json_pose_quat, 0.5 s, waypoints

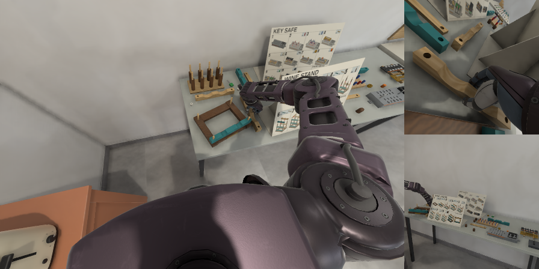R 501 -390 20, 0 12 -99, -1 -99 -12, 19, tips 13 24 104, 20 55 105, 5 56 105, -8 34 52, -17 33 46. Base. Camera 113 -18 644, 44 -10 -89, -23 -97 0
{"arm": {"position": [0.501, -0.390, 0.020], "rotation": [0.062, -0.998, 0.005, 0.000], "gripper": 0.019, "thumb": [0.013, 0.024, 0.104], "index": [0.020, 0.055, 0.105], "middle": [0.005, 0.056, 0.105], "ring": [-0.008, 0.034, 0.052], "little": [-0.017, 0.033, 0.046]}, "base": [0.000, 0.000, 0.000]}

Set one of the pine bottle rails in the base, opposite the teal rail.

{"arm": {"position": [0.506, -0.387, 0.054], "rotation": [0.063, -0.997, -0.038, 0.003], "gripper": 0.005, "thumb": [0.014, 0.039, 0.100], "index": [0.019, 0.047, 0.103], "middle": [0.005, 0.048, 0.103], "ring": [-0.008, 0.034, 0.048], "little": [-0.017, 0.033, 0.045]}, "base": [0.000, 0.001, 0.000]}
